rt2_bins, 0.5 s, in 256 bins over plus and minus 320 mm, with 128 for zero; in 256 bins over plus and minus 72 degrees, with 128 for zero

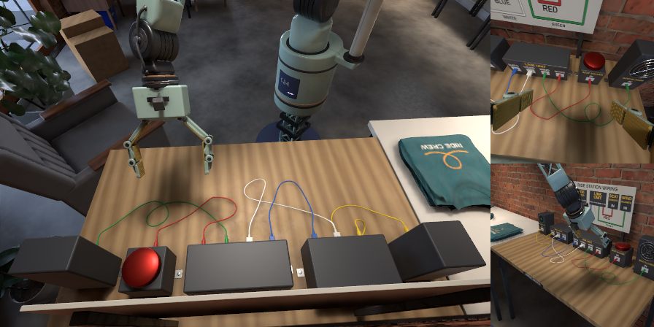R 881 169 209, 39 44 -81, 75 -66 0, 176. Camera 983 574 770, -40 -42 -82, -71 70 -1

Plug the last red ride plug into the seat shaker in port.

1 128 128 128 128 128 128 1
